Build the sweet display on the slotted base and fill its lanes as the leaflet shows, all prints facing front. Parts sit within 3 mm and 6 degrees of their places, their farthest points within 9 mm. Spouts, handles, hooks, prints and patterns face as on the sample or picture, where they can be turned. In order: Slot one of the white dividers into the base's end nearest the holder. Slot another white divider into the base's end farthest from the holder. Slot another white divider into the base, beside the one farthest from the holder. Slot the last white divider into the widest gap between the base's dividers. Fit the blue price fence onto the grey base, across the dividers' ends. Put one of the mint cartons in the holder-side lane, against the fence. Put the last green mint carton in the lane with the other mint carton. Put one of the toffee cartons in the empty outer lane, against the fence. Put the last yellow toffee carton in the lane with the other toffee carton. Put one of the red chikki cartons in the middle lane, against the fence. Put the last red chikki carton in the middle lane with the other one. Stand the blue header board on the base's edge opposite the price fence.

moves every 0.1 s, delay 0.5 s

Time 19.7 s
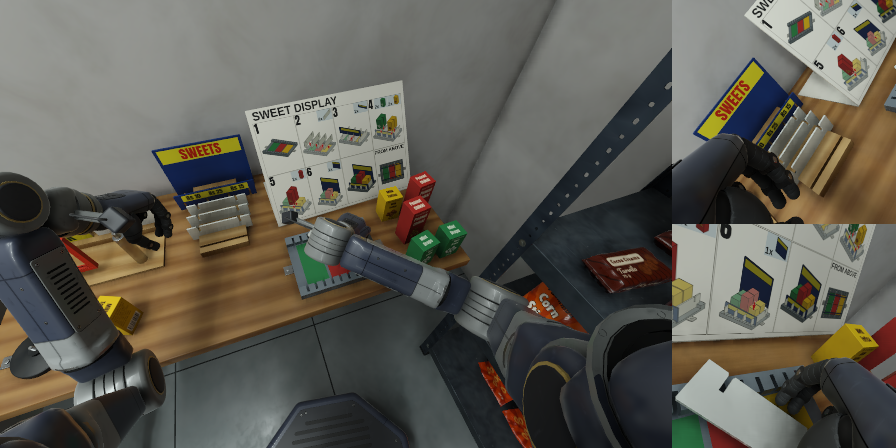C552 R503649350497599511547492588055t514512624i524582625m507582625r490540566l479539559e564618294 L417607329500600499484499401014t515468624i524439626m506439626r490460567l479461560e418622268

hold
hold
R501503500498500501500t501503500i500497500m500497500
R501502500496500502500t501504500i500495500m500495500
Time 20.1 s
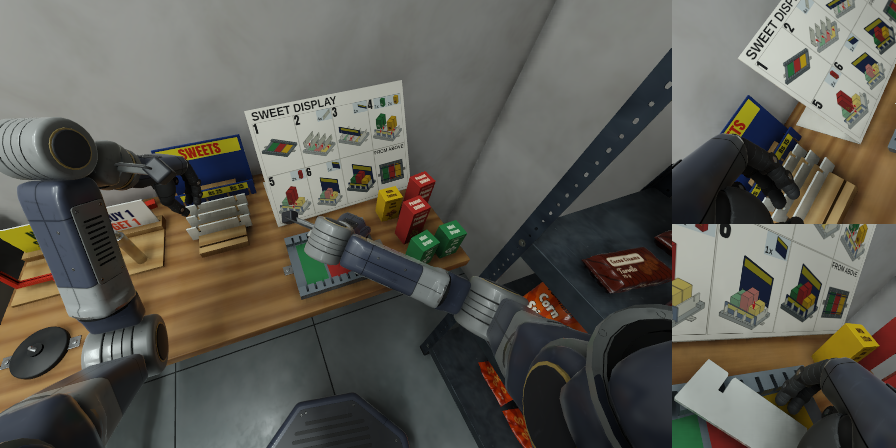C552 R503649350496599510547493588055t514512624i524582625m507582625r490540566l479539559e564618294 L429600341500600500480500402014t515468624i524439626m506439626r490460567l479461560e419615279

Rt500504499i500495500
R500501500t500504500i500495500m500495500
Rt500505500i500495500m500495500
Ri500495500m500495500
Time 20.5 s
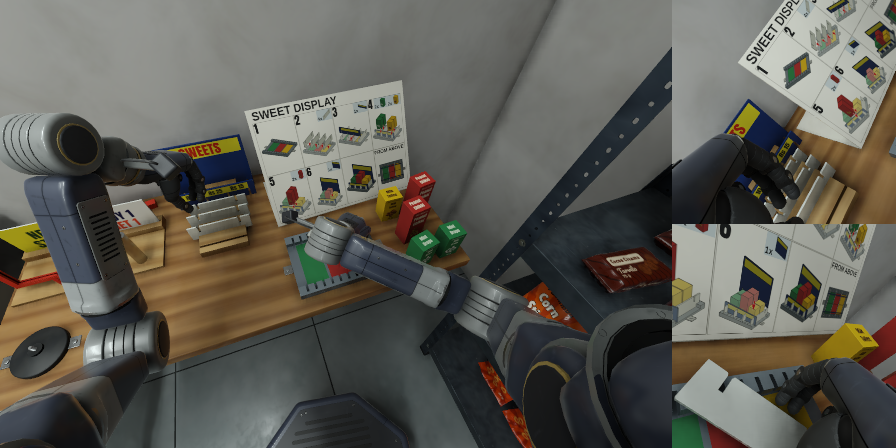C552 R503649350496599510547493588054t515512625i524582625m507582625r490540566l479539559e564618294 L430600342500600500481500402014t515468624i524439626m506439626r490460567l479461560e420615280

Rt501505500i500495500m500495500
Rt501503500i500499500m500499500
Rt501510498i500497499m500497499r500501499l500500499
Rt502516497i499494498m499495498r500500497l501500497
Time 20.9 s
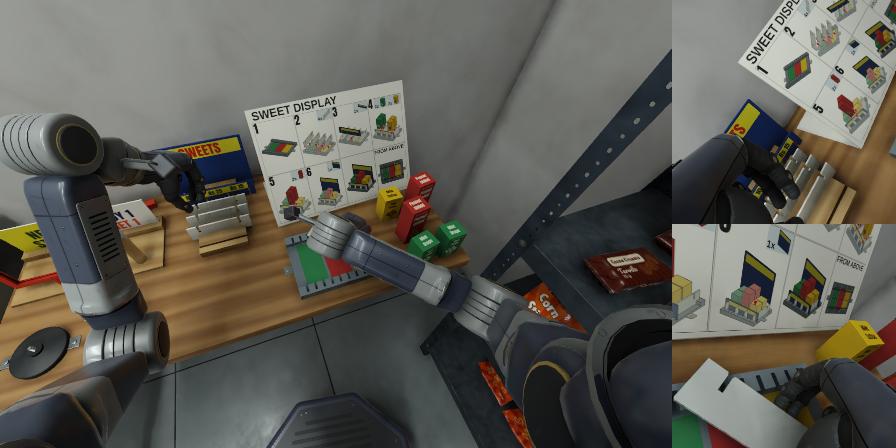C552 R503649350494600506547497588046t515515624i524576626m507576625r490540566l479539559e564618294 L430600342500600500481500402014t515468624i524439626m506439626r490460567l479461560e420615279

R500500499t502518497i499493499m499493498
R500498499i499491499m500492498r500500497l501501497
R500495499m500492498r500500497l501500498
R501493499t501516497i499491498l500500498
R500492499t501516497i499491498m500492498r500500497l500500498
R499488500502498499500t501514497i500492498m500493498l500500498
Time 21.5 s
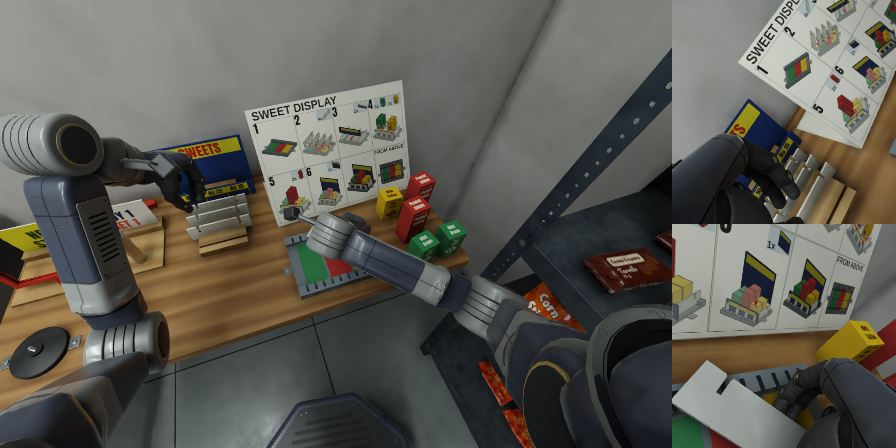C552 R503649350494600506547497588041t515517624i524573625m506573625r490540565l479539558e564618294 L430600342500600500480500402014t515468624i524439626m506439626r490460567l479461560e420615279

R497483501504495497500i500494499m500495499r500500497l500501498
R493479502510490495500t500505500i500496500m500496500r499501498l500501498e503490511
R489478504516486492500t500503500i500496500m500496500
R491483504515487493500t499495504i501501502m500500503r500500508l500499507
